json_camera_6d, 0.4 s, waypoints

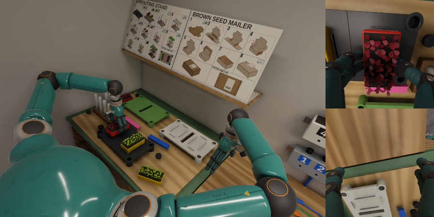R 254 228 846, -9 82 57, -80 28 -53, 126, tips 0 -75 146, 12 74 147, -12 74 147. L -240 97 1039, -9 82 56, -72 -44 54, 52, tips 0 35 145, 12 -34 147, -12 -34 147. Base. Camera 768, 8 -82 -57
{"right": {"position": [0.254, 0.228, 0.846], "rotation": [0.598, 0.497, -0.629, -0.797, 0.284, -0.533], "gripper": 0.126, "thumb": [0.000, -0.075, 0.146], "index": [0.012, 0.074, 0.147], "middle": [-0.012, 0.074, 0.147]}, "left": {"position": [-0.240, 0.097, 1.039], "rotation": [-0.692, 0.359, -0.627, -0.717, -0.444, 0.537], "gripper": 0.052, "thumb": [0.000, 0.035, 0.145], "index": [0.012, -0.034, 0.147], "middle": [-0.012, -0.034, 0.147]}, "base": [0.000, 0.000, 0.000]}

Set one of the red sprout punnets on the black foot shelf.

{"right": {"position": [0.254, 0.228, 0.846], "rotation": [0.598, 0.497, -0.629, -0.797, 0.284, -0.533], "gripper": 0.126, "thumb": [0.000, -0.075, 0.146], "index": [0.012, 0.074, 0.147], "middle": [-0.012, 0.074, 0.147]}, "left": {"position": [-0.242, 0.109, 1.048], "rotation": [-0.691, 0.359, -0.627, -0.718, -0.443, 0.537], "gripper": 0.037, "thumb": [0.000, 0.026, 0.144], "index": [0.012, -0.026, 0.146], "middle": [-0.012, -0.026, 0.146]}, "base": [0.000, 0.000, 0.000]}
